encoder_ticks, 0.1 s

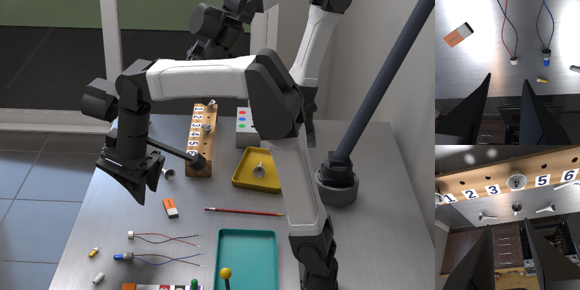R joints 32 -17 116 55 107 27, 303 -185 143, 51 -3 -86, 0 100 -3, 44. L joints 16 17 84 68 85 -5, 394 190 120, 15 -14 -98, 39 92 -7, 42. Camera 211 1195 851, 4 -85 -52, -100 -5 1
2408,1859,3364,2674,3262,2361,44,2235,2246,3003,2825,3014,1986,42

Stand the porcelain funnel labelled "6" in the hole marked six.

2369,1837,3360,2701,3244,2323,44,2313,2254,2996,2790,3006,1990,42
